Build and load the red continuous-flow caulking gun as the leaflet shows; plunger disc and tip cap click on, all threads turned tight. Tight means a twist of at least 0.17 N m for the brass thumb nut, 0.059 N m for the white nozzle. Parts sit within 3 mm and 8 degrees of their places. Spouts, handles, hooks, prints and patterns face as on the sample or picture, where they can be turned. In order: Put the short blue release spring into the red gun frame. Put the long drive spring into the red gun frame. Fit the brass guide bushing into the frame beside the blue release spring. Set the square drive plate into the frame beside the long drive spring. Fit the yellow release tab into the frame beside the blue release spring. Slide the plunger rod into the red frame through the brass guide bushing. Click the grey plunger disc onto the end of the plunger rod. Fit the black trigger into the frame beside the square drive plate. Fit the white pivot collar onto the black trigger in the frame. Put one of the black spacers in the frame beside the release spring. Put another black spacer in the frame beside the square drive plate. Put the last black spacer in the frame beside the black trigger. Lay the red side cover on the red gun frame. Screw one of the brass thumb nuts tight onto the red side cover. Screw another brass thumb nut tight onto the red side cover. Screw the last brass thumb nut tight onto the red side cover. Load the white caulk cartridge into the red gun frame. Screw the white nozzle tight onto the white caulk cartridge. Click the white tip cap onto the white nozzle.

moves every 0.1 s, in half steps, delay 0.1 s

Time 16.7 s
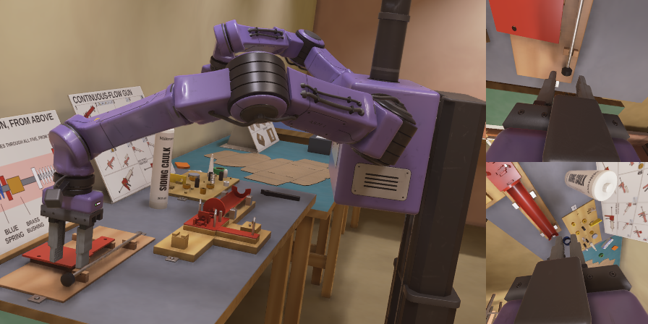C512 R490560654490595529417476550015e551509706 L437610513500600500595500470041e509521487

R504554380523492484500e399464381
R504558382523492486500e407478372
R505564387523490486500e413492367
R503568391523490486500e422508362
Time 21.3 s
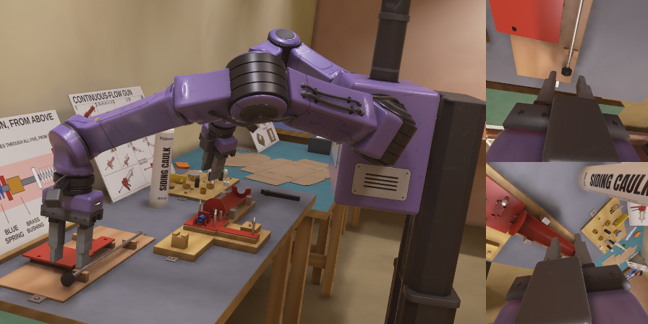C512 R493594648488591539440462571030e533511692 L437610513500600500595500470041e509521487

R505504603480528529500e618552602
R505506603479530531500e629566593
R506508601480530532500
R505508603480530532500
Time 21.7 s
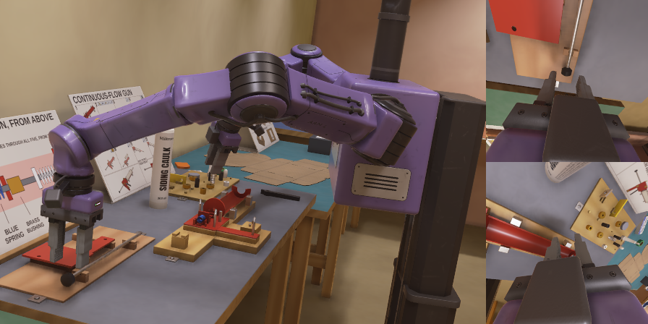C512 R494595665477592530460463584030e553519710 L437610513500600500595500470041e509521487

R503508601480528532500
R503510601480528532500
R505512600481528531500
R506512601481530531500
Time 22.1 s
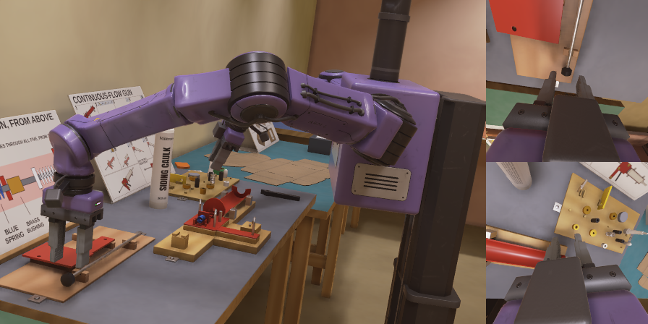C512 R495597682464590524482468593030e578534720 L437610513500600500595500470041e509521487

R505512603481530531500
R503514601480530532500
R503518601480528532500
R505520600480528532500
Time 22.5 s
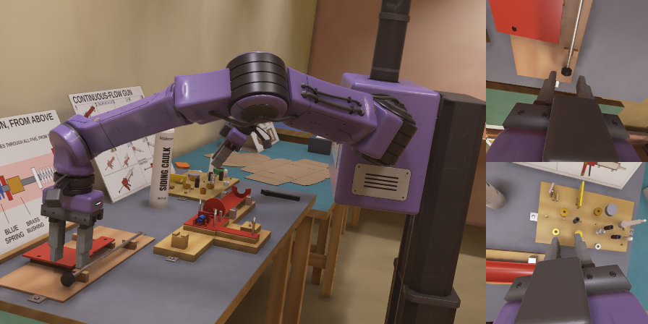C512 R495599700451585521504479598030e599551717 L437610513500600500595500470041e509521487

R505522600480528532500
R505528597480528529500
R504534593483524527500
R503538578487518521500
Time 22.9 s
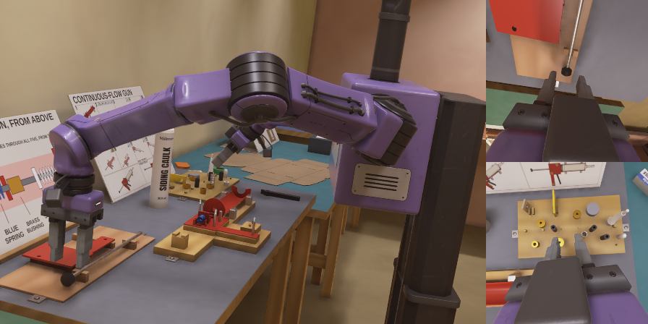C512 R496603717440577520523493597030e612561710 L437610513500600500595500470041e509521487

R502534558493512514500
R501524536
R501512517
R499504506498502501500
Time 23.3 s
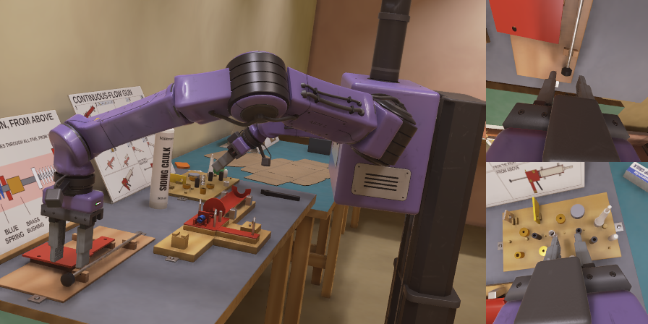C512 R496609726435573520529499596030e615564707 L437610513500600500595500470041e509521487

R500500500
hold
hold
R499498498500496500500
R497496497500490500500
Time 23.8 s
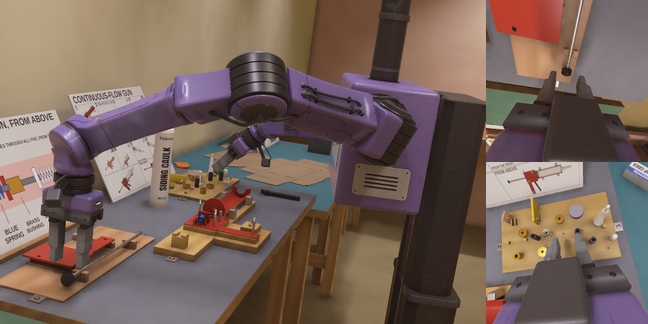C512 R496609727435573520530500595030e616565707 L437610513500600500595500470041e509521487

R492494494500480500500
R488492492500470500500
R487494490500462500500
R487496490500460500500
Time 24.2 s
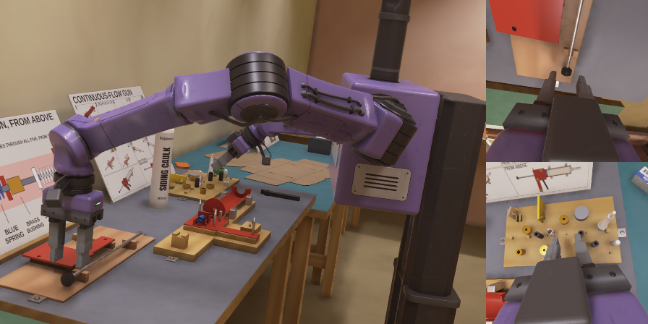C512 R495608726433573512518500598030e615563708 L437610513500600500595500470041e509521487

R487498490500458500500
R485496489500458500500
R483496488500458500500e475496513
R484498487500458500500
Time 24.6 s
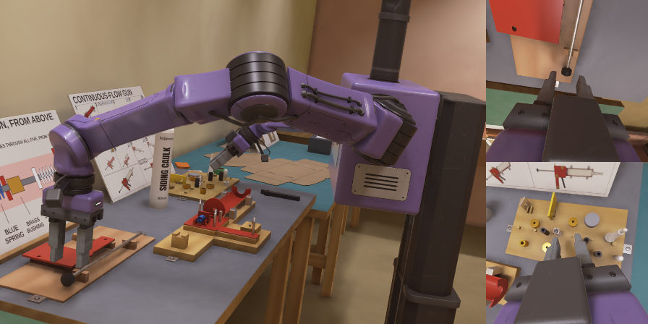C512 R493607724432574495493500600030e612560710 L437610513500600500595500470041e509521487

R485500489500456500500
R485500489500456500500
R485498489501458502500
R485500489500458500500
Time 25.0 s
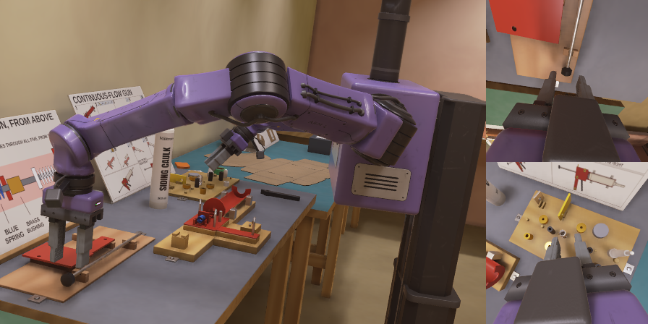C512 R490607722436574478468500595030e607559713 L437610513500600500595500470041e509521487

R485502489500458500500
R485502489500458500500
R487504490498460501500
R488506492500464500500
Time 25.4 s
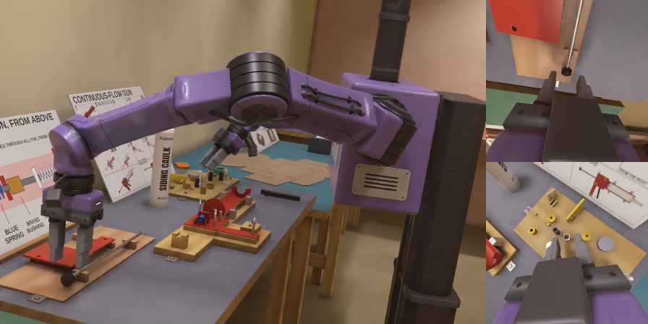C512 R487608720443573463446500584030e599556716 L437610513500600500595500470041e509521487

R492506494500472500500e462476511
R493504495500480500500e470484507
Re483490504
hold
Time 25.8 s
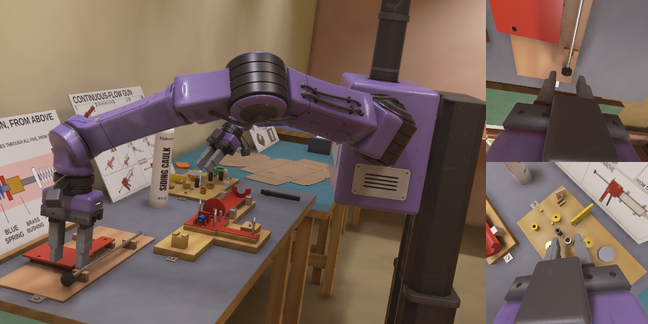C512 R486609719450573454433500574030e592551718 L437610513500600500595500470041e509521487

hold
hold
R500508500
R502518499
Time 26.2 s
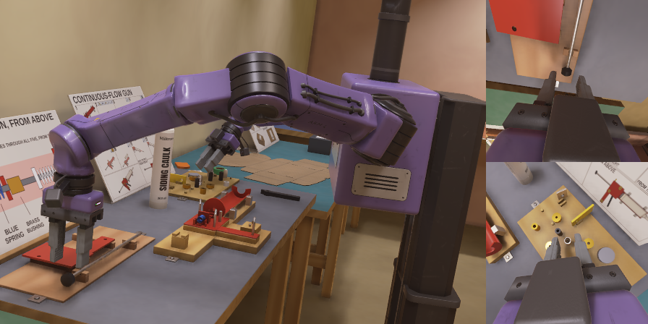C512 R486609719450573454432500573030e591550719 L437610513500600500595500470041e509521487

R502534499
R502544499
R500544500
R500536503
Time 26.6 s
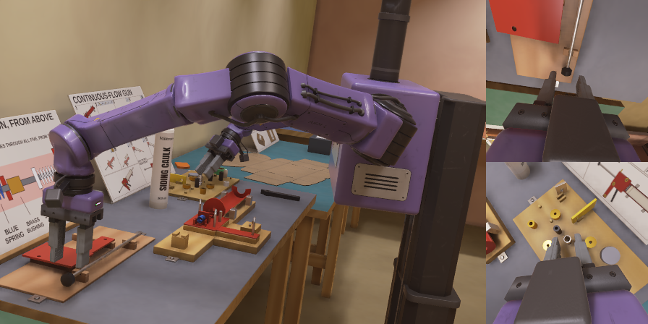C512 R486614718450573453432500573030e590549719 L437610513500600500595500470041e509521487

R500524503
R501514502
hold
R500502500
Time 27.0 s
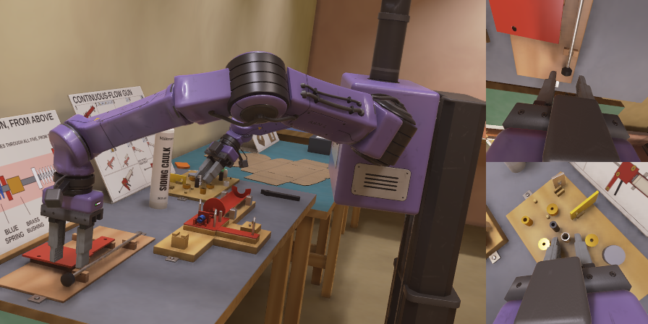C512 R486619719450573454432500573030e587546719 L437610513500600500595500470041e509521487

hold
R500500500500500500481
hold
hold
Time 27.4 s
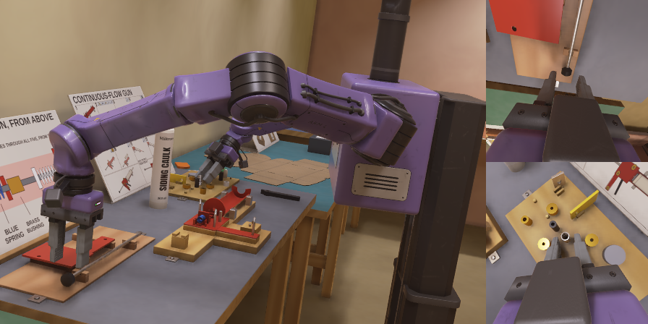C512 R486619719450573454432500573015e587546719 L437610513500600500595500470041e509521487

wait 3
R500492500
R499480496
R501460489504498499500
R503442479509498495500
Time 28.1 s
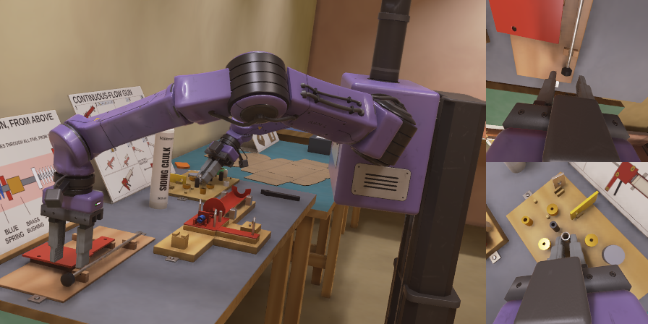C512 R486618719450573454432500574015e587546719 L437610513500600500595500470041e509521487

R505432465519496489500
R508430450527494485500
R508440434534492482500
R510452424537492479500
